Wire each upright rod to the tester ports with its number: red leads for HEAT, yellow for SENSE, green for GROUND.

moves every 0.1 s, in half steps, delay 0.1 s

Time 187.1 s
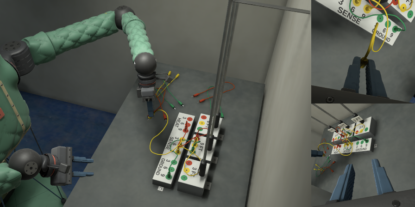C543 R456738430574556537506550413030e317705331 L508761518517593468493469405011e464729657

L576502575506508468500e469508541
L576504575507506467500e470508538
L575506568507506467500e472510534
L574508564507506467500e475512531
L570518553510506467500e482514521
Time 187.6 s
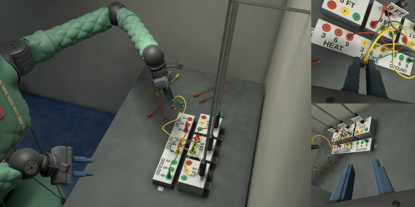C543 R456738430574556537506550413030e317704331 L530763538542586471477479405011e455731669

L558528534510506467500
L546538513509504470500
L539548498510504472500
L534548490509504477500
L527540490506502484500
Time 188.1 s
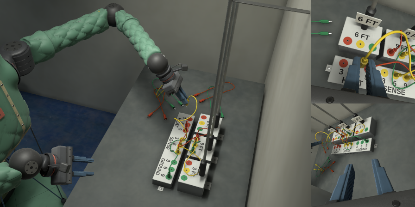C543 R456738430574556537506550413030e317705331 L544773543563574476469496405011e455737669

L516528495503500491500
L509516496
hold
L500500500
hold
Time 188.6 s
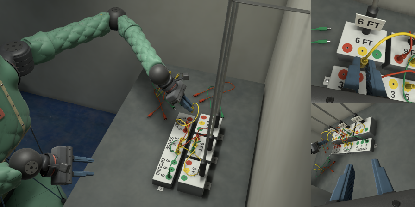C543 R456738430574556537506550413030e317705331 L548779542567571478469500405011e456739668

hold
hold
hold
hold
L497496499
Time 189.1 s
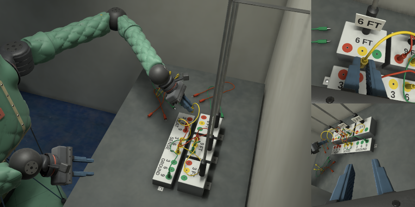C543 R456738430574556537506550413030e317705331 L548779542567571478469500405011e456739668

hold
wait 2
L506500498
L514506496
L523514492499500498500e518504479
L533518488e522506474
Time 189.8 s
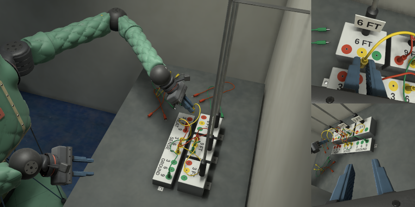C543 R456738430574556537506550413030e317705331 L551781541567571478469500405011e458739666

L537520488e524512470
L533522488501500497500e524510470
L528520492e518512476
L518516495e514512481
L506508498
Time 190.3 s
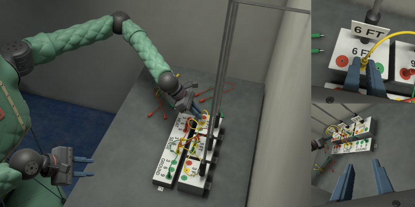C543 R456737430574556537506550413030e317704331 L560787538568570478469500405011e462741661

L500508500
L498504501
L498508501
L498510501
L498510501
